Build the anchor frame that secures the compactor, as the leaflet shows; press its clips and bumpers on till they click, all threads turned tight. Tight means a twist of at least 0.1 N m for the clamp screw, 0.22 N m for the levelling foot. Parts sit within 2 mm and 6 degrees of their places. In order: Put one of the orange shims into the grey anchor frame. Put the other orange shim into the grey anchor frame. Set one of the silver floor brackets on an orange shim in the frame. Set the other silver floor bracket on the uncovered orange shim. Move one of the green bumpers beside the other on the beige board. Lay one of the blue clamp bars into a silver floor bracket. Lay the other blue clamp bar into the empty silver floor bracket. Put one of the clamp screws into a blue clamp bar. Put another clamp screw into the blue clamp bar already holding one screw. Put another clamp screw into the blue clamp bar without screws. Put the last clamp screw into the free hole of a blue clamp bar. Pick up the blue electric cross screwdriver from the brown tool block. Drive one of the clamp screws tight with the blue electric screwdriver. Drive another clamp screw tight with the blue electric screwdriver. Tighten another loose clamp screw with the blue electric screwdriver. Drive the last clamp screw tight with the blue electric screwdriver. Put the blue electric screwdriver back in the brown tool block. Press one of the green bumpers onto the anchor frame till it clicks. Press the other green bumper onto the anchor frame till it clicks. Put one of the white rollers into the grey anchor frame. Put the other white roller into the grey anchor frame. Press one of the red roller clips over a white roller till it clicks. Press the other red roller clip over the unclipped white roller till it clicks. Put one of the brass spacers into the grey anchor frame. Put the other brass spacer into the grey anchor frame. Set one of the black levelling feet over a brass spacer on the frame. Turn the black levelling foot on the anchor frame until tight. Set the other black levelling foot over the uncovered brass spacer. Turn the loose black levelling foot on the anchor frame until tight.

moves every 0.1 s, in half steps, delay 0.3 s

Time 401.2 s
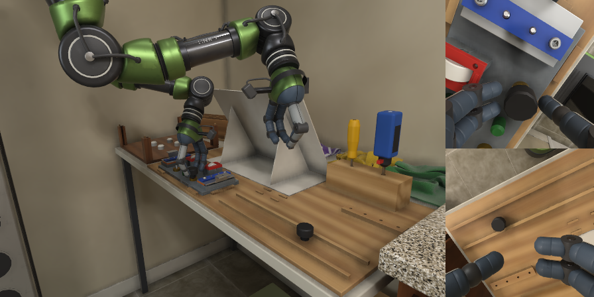C516 R531541396500600500475500597028t500477630i512522631m488522631e443494391 L475576465500600501465501406038t500528645i512473646m488473647e398491480

L496498499500360498500
L496498497500364498500
L498498498500370498500
L498498498499394496500
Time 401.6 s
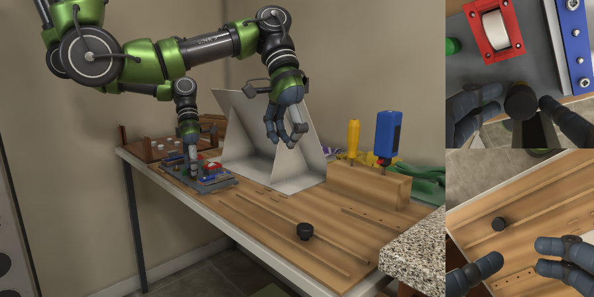C516 R531541396500600500475500597028t500477630i512522631m488522631e443494391 L475576465499600501540501408038t500528645i512473646m488473647e384494480

L500498498499430496500
hold
hold
hold
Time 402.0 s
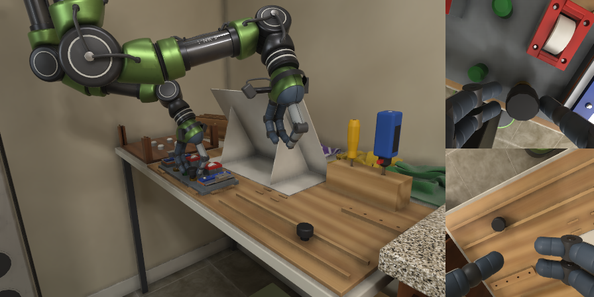C516 R531541396500600500475500597028t500477630i512522631m488522631e443494391 L474576465499600500588501453038t500528645i512473646m488473647e377495479

hold
hold
hold
hold
